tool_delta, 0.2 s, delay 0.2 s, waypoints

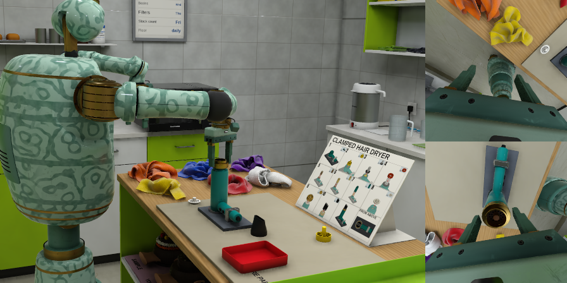R 36 445 1793, 0 100 -1, -71 -1 -70, 69. L -281 361 2024, 0 100 0, 74 0 -67, 86. Base. Camera 647, 1 21 98, 100 -3 0

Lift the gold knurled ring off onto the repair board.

R500501500500500594473 L501500501499500501500 B500500500
